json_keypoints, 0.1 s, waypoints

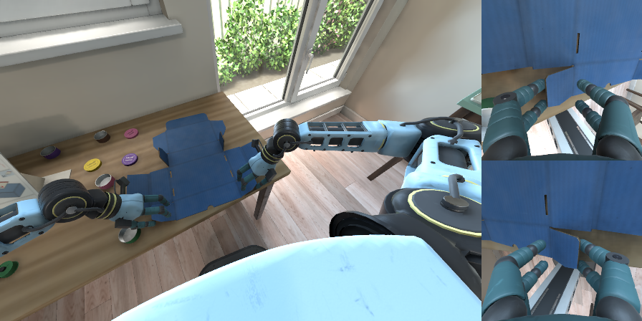R 350 -143 34, 0 42 -91, 1 -91 -42, 44, tips 19 -30 131, 19 29 131, -19 30 131, -19 -30 131. L 347 162 35, 0 -42 -91, 0 -91 42, 43, tips 19 30 131, 19 -29 131, -19 -30 131, -19 30 131. Base. Head -20 55. Camera 120 -25 538, 53 -20 -82, -35 -94 0
{"right": {"points": [349.6, -193.1, 142.6, 349.2, -113.7, 47.1, 349.8, -171.4, 20.3], "thumb": [18.6, -30.4, 130.8], "index": [18.6, 29.4, 131.4], "middle": [-18.6, 30.3, 131.3], "ring": [-18.6, -30.1, 131.1]}, "left": {"points": [346.7, 212.5, 143.9, 346.8, 133.4, 48.2, 346.6, 190.5, 21.8], "thumb": [18.6, 29.7, 130.7], "index": [18.6, -29.5, 130.6], "middle": [-18.6, -30.1, 131.1], "ring": [-18.6, 29.8, 131.0]}, "base": [0.0, 0.0, 0.000], "head": [-0.355, 0.965]}

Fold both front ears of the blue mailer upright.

{"right": {"points": [348.5, -153.5, 172.1, 348.2, -76.6, 74.7, 348.7, -135.0, 49.3], "thumb": [18.6, -30.6, 130.5], "index": [18.6, 30.2, 131.2], "middle": [-18.6, 29.7, 131.0], "ring": [-18.6, -30.9, 131.1]}, "left": {"points": [346.5, 173.1, 173.7, 346.7, 96.4, 76.2, 346.3, 154.4, 51.0], "thumb": [18.6, 30.4, 130.4], "index": [18.6, -29.3, 130.6], "middle": [-18.6, -29.6, 131.2], "ring": [-18.6, 30.5, 131.0]}, "base": [-0.1, 0.4, -0.001]}
